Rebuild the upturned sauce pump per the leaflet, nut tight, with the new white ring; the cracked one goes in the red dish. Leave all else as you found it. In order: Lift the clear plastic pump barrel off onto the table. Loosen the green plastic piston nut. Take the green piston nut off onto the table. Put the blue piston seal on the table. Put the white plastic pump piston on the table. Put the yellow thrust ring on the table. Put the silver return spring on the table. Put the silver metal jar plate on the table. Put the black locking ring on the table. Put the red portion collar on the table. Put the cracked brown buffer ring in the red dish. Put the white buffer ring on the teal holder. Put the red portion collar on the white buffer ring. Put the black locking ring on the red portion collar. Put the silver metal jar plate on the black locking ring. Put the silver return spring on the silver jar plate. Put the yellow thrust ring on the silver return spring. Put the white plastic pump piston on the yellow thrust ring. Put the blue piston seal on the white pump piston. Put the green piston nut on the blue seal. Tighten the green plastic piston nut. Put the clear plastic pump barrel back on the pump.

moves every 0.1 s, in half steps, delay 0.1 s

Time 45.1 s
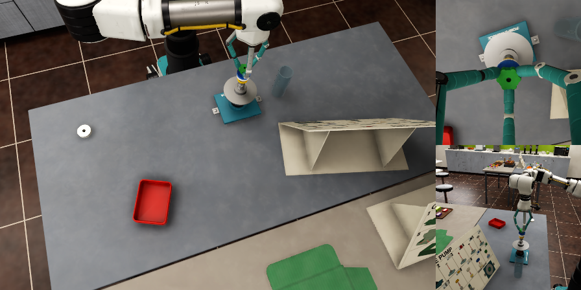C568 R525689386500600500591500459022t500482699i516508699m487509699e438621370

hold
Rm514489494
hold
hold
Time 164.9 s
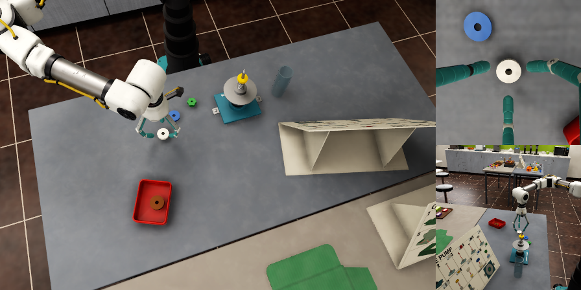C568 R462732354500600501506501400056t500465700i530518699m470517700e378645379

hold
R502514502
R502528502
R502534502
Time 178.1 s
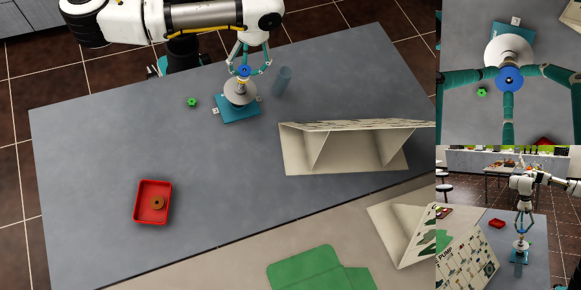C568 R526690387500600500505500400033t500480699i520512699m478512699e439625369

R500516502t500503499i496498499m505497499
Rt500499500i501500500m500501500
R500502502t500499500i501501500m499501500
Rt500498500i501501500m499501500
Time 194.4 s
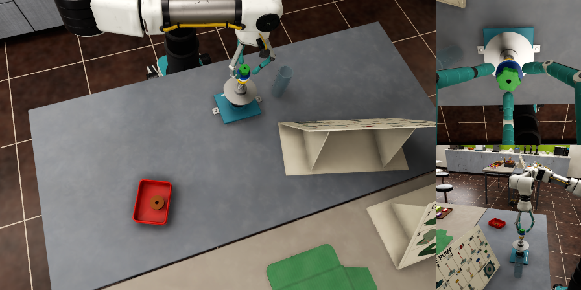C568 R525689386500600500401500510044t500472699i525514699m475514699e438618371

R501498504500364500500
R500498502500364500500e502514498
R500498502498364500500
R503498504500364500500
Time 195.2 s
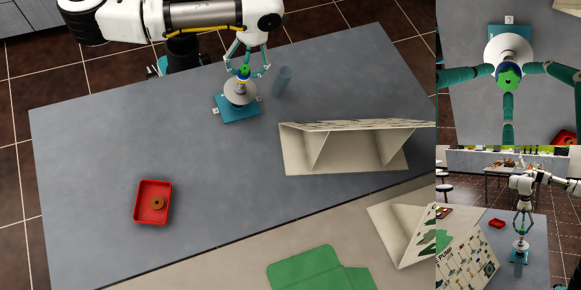C568 R525689386500600500494500400044t500472699i525514699m475514699e439623370

R501498504500364500500
R500498502500364500500
R500498502500372500500t500502500i498499500m502499500
R500498502500408500500t500508500i493496500m507496500
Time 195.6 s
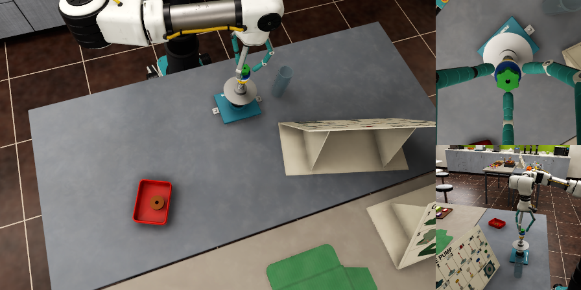C568 R525689386500600500568500426044t500472699i525514699m475514699e439625369

R501498504500450500500t500511500i490494500m510494500
Rt500511500i490494500m510494500
R501498504498502500500t500503499i496498499m504498499
R502498502498542500500t500506497i491495496m509495496
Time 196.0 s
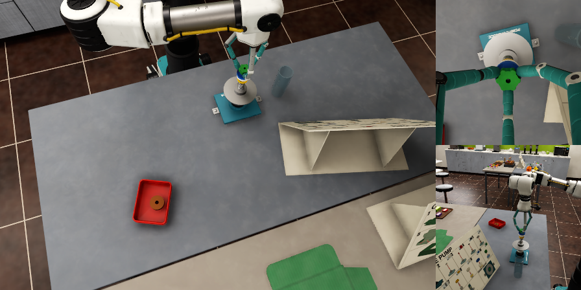C568 R525689386500600500591500459025t500481700i517509700m484509700e439627369

R502500502500586500500t500511495i485491493m515491493
R501498504500620500500t500513496i483491494m516490494e496490501
R501498504500634500500m515491494
R501496504500636500500t500512497
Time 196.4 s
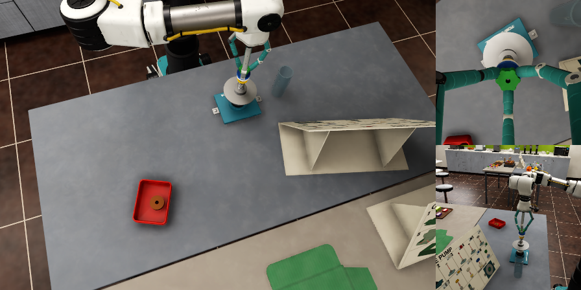C568 R525689386500600500569500427022t500482698i516508699m485508698e439626369

R503496504500636500500
R503498504500636500500i484491494e494486501
R503498504500638500500
R503498504500638500500
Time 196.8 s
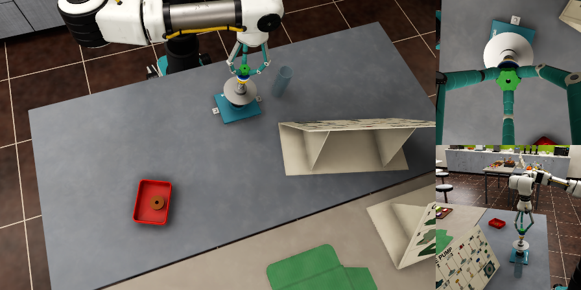C568 R525689386500600500485500401022t500483698i515509699m485509699e439623370

R500498502500638500500
R502498502500636500500
R502498502498636500500e496484503
R503498504498636500500
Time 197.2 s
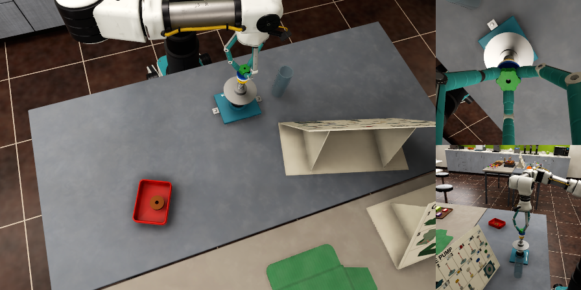C568 R525689386500600501424500435022t500483698i515509699m485509699e438621370

R503498504500638500500
R500498502500638500500e497480505
R500498502500638500500t500510497m514489495
R500496502500636500500
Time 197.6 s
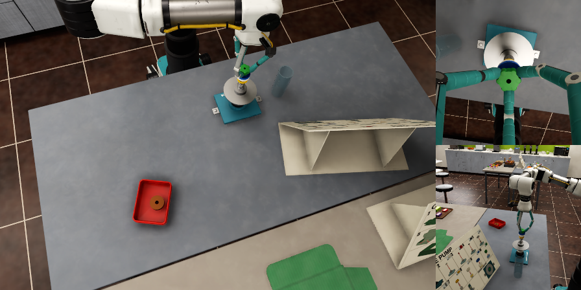C568 R525690386500600500402500521022t500483698i516509699m485509699e438617371

R503496504500636500500
R501498504500636500500
R503498504500638500500
R503498504500638500500e497476507
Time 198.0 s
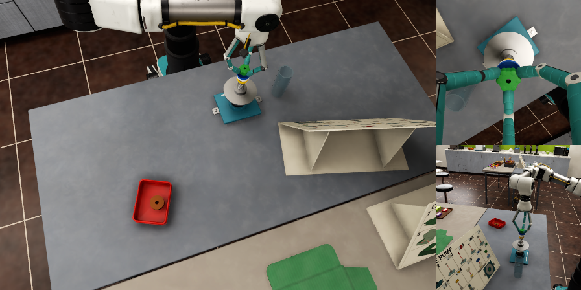C568 R525690386500600500439500579022t500483698i516509699m485509699e438615371

R502498502500638500500
R500498502500636500500
R502498502500636500500
R500498502500636500500
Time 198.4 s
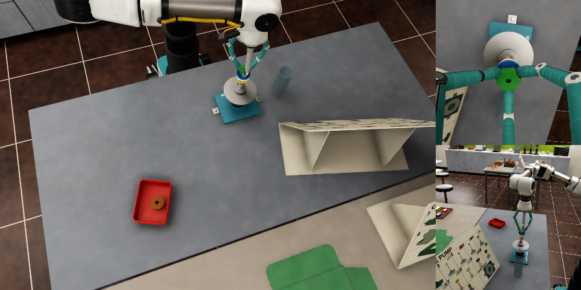C568 R525690386500600500516500599022t500483698i516509699m486509699e438611373

R500498502500630500500
R501498504500592500500
Re499488504
R502498502500516500500
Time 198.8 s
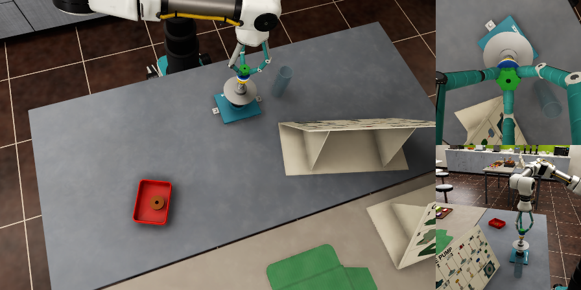C568 R525690386500600500578500562022t500483698i516509699m486509699e438607374

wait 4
Rt500508498i487493496m510492496
Rt500503499i496498499m503497499
R500498502500498500500t500499500i501500500m499500500
R500498502500490500500t500499500i501501500m499501500
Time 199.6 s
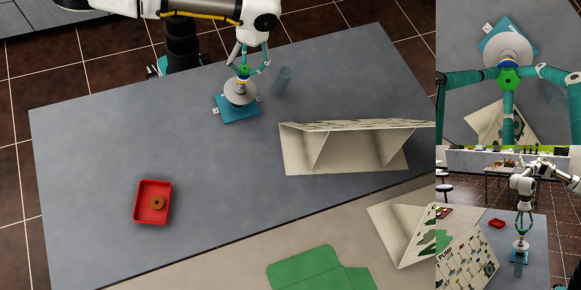C568 R525690386500600500582500557023t500482699i516509699m485508699e438606374

R501498504500454500500t500498500i501501500m498501500
R501498504500412500500t500498500i501501500m498501500
R501498504500380500500t500494500i504502500m494504500
R501498504498368500500t500492500i507504500m492505500
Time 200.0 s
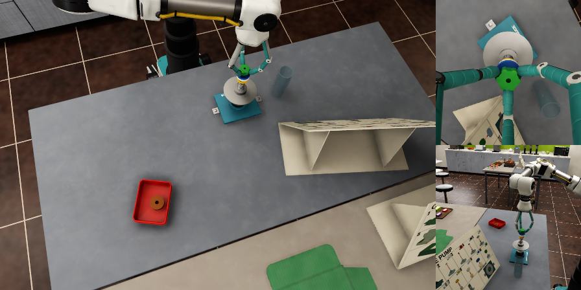C568 R525690386500600500567500574029t500479699i518511699m482510699e438608374

R501498504498366500500t500492500i506503500m493504500
R501498504498364500500t500497500i503502500m497502500
R500498502500364500500t500501500e499520494
R500498502500364500500m501500500
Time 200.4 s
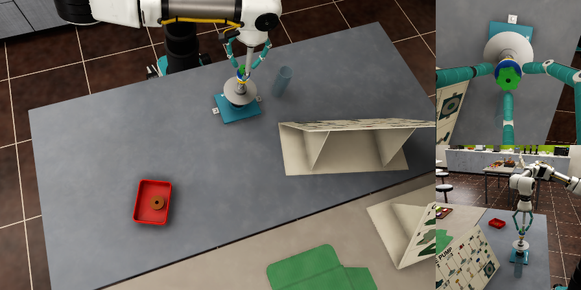C568 R525689386500600500495500600046t500470699i525514700m474515699e438612372

R500498502500364500500
R501498504498364500500
R503498504498364500500
R501498504498364500500
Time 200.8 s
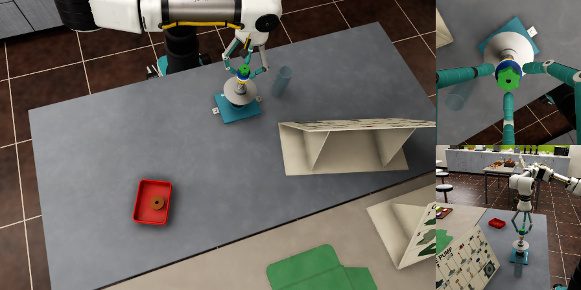C568 R525690386500600500424500565044t500472699i525514700m475515699e438616371

R501498504500364500500
R500498502500364500500e497514496
R500498502500364500500
R501498504500364500500
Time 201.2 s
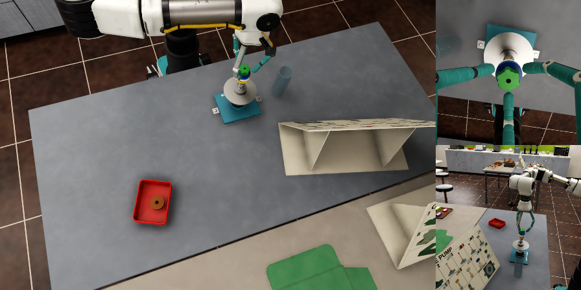C568 R525689386500600500400500490044t500472699i525514700m475515699e438619370

R501498504500364500500
R500498502500364500500
R502498502500364500500
R503500504500364500500
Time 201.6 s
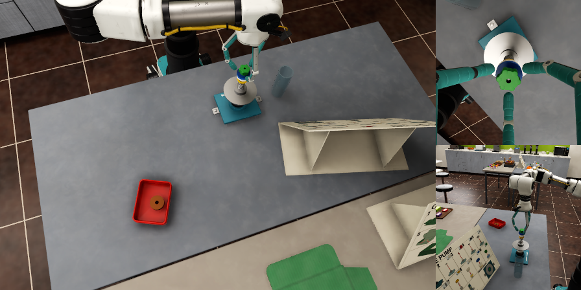C568 R525689386500600500438500421044t500472699i525514700m475515699e438622370

R503498504500364500500e500512498
R500498502498364500500
R500498502498364500500
R501498504500364500500
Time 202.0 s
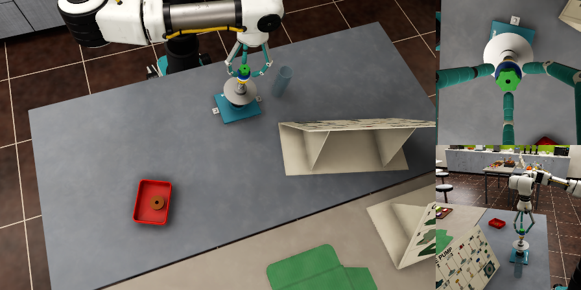C568 R525689386500600500514500401044t500472699i525514700m475515699e439624369

R501498504500364500500
R500498502500372500500t500502500i497499500m502498500
R501498504500408500500t500507500i493496500m507496500
R501498504500450500500t500511500i490494500m510494500
